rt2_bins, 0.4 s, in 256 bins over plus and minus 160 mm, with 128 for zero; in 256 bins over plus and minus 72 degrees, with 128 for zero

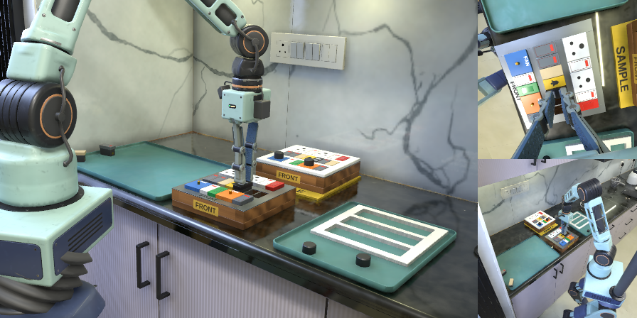R 324 -306 81, -1 0 -100, 89 -45 -1, 14. Base. Camera -719 -489 421, 94 18 -28, 19 -98 3

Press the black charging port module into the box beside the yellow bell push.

0 128 129 116 128 128 128 229 128 128 128
